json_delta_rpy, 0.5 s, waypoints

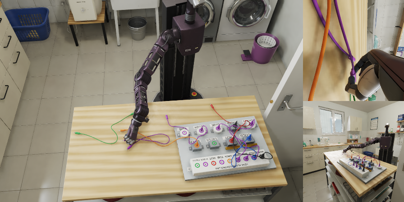R 569 -600 18, -13 -68 -72, 98 -19 0, 2, tips 15 29 90, 15 49 91, 5 36 57, -8 33 52, -17 33 47. Base. Camera 1384 -679 1427, -58 17 -79, 32 95 -3

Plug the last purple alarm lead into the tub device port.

{"arm": {"position": {"x": -17.1, "y": 50.6, "z": 59.0}, "rotation": {"roll": 14.8, "pitch": -3.4, "yaw": -8.6}, "grip": 0.00, "thumb": {"thumb_x": 0.6, "thumb_y": 9.2, "thumb_z": -4.4}, "index": {"index_x": 2.0, "index_y": -9.2, "index_z": -4.3}, "middle": {"middle_x": 0.0, "middle_y": 1.0, "middle_z": -4.0}, "ring": {"ring_x": 0.1, "ring_y": -0.1, "ring_z": -3.2}, "little": {"little_x": -0.3, "little_y": 1.1, "little_z": -3.4}}}
